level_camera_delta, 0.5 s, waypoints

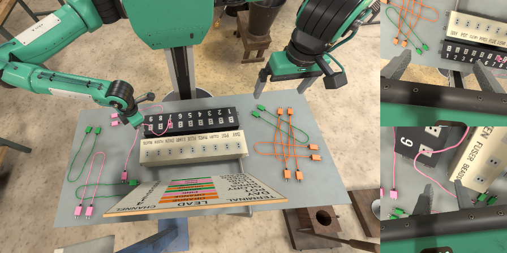R -260 650 327, -3 100 -5, 63 -1 -78, 38. L 215 402 295, 0 100 0, -100 0 -9, 110. Camera 818, -6 90 44, 100 7 0

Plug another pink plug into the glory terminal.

R444501447466458529500 L500500500500500500500
